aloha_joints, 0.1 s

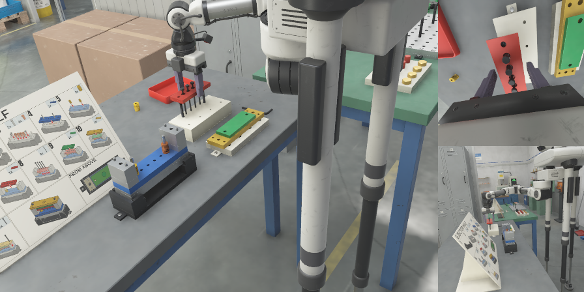R joints 74 95 -92 112 -87 86 -53, 679 -143 112, 0 0 -100, -100 -1 0, 64. Torso joints 669. Base. Camera -157 702 698, 55 -62 -56, -79 -61 -10
[1.293, 1.650, -1.606, 1.955, -1.512, 1.506, -0.919, 0.58, 0.669, 0.000, 0.000, 0.000]

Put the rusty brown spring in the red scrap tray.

[1.296, 1.684, -1.559, 1.954, -1.463, 1.537, -0.920, 0.58, 0.669, 0.000, 0.000, 0.000]
